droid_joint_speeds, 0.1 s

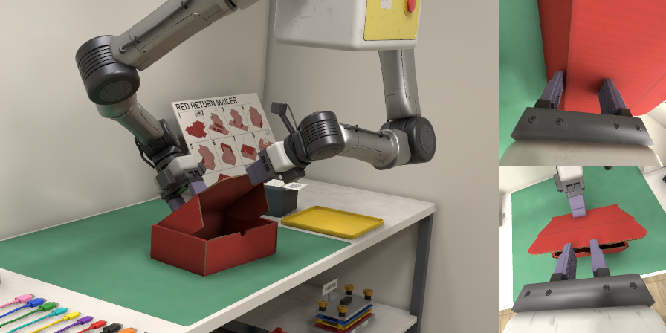R joints -16 1 -84 106 -72 -95 79, 127 92 201, 81 -10 -57, -13 -99 -1, 26. L joints 53 20 -106 83 94 -80 -32, 294 79 97, -66 8 -75, -74 9 67, 60. Torso joints 563. Camera -702 1506 546, 51 -84 -20, -85 -53 7

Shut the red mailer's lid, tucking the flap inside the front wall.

[-0.02, 0.04, 0.04, -0.31, 0.02, 0.14, 0.31, 0.72, -0.01, 0.01, 0.00, 0.04, -0.01, 0.01, 0.03, 0.36, -0.001]
